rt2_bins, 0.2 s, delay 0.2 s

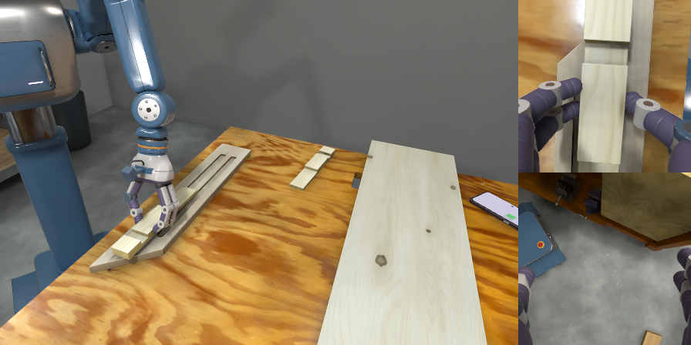R 515 -397 210, 24 33 -92, 88 -47 6, 126, tips 0 -75 146, 12 74 147, -12 74 147. L 564 154 47, 23 -26 -94, -82 -57 -5, 35, tips 0 25 146, 12 -28 147, -12 -28 146. Camera 1152 16 532, -69 49 -53, 56 83 4

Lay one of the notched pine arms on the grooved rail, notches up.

0 128 128 128 128 128 128 0 128 128 128 128 128 128 128 128 128 128 127 127 128 128 128 213 128 128 128 128 128 128 128 128 128
